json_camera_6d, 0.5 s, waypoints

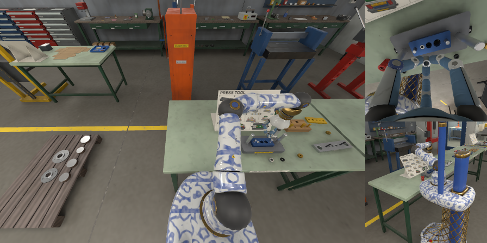R 515 70 730, 0 65 76, 70 54 -46, 14, tips 0 -14 145, 14 7 145, -12 7 146. Base. Head 0 50. Camera 1603, 0 -65 -76
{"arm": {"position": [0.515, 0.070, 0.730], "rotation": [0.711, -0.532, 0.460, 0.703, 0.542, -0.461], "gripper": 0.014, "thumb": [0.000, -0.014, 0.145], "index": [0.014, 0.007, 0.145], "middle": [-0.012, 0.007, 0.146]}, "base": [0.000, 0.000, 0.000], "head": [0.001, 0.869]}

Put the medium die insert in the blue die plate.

{"arm": {"position": [0.526, 0.114, 0.785], "rotation": [0.705, -0.542, 0.457, 0.709, 0.534, -0.460], "gripper": 0.000, "thumb": [0.000, 0.000, 0.138], "index": [-0.004, -0.003, 0.134], "middle": [0.006, -0.003, 0.134]}, "base": [0.000, 0.000, 0.000], "head": [-0.001, 0.869]}
